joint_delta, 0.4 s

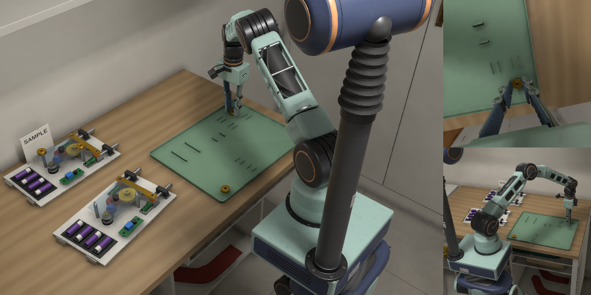R joints 21 59 -18 68 19 56 -133, 565 -327 33, 0 0 -100, 100 2 0, 26. Torso joints 366. Base. Camera -357 794 1068, 50 -58 -64, -75 -66 0

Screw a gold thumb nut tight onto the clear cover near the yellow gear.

R500494499501498504501491 B500500500
